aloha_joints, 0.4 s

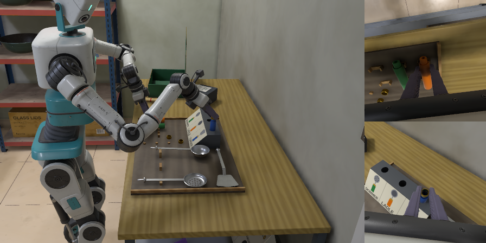R joints 46 30 -39 102 -141 76 20, 625 -134 150, 63 27 -73, 40 -92 0, 21. L joints 64 38 -89 130 -135 89 84, 378 104 32, 34 -4 -94, 13 99 0, 24. Torso joints 385. Base. Camera 219 -1427 794, 18 87 -45, 98 -19 2
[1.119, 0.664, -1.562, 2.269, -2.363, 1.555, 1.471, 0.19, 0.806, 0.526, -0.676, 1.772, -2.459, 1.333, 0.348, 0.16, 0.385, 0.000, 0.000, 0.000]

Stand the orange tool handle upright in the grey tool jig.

[1.119, 0.663, -1.561, 2.263, -2.359, 1.552, 1.467, 0.00, 0.784, 0.522, -0.691, 1.743, -2.471, 1.300, 0.337, 0.00, 0.385, 0.000, 0.000, 0.000]
